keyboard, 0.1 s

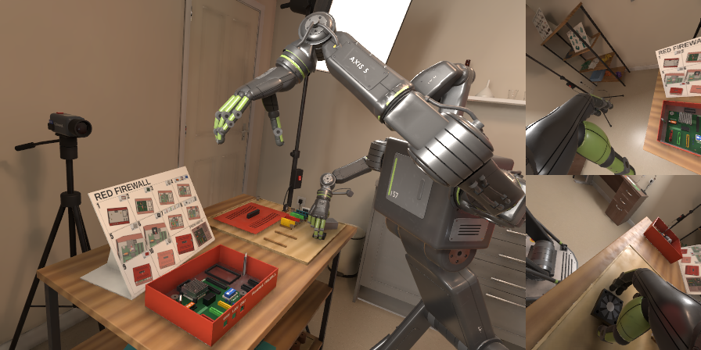R 298 543 1242, 0 100 0, -35 0 -94, 62, tips 15 9 125, 24 85 126, 7 85 125, -10 40 66, -21 39 59. L -14 90 618, 0 100 0, 97 0 23, 96, tips 15 12 123, 21 -106 124, 4 -106 125, -13 -107 122, -28 -104 102. Base. Camera 568, 3 25 97, 99 -11 0

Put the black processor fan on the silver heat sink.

-
